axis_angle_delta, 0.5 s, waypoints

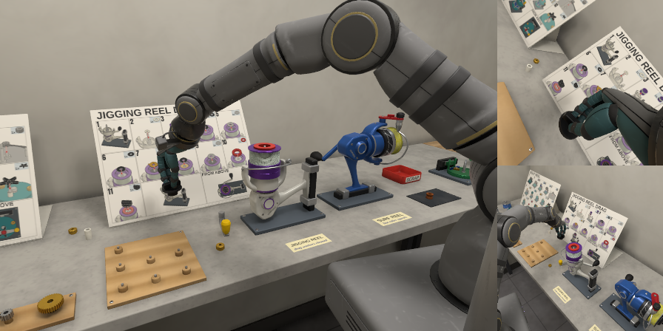R 497 419 120, 0 0 -100, 87 49 0, 7, tips 13 29 105, 20 48 106, 4 48 105. Base. Camera -198 400 390, 92 -22 -33, -23 -97 -1

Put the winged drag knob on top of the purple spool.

position: -2.1 -13.5 12.3; rotation: -0.02 0.01 1.00 29.6; gripper: 0.0; thumb: 0.2 2.1 -0.9; index: -0.2 -1.1 -0.5; middle: 0.0 -1.0 -0.5
base: 0.0 0.0 0.0
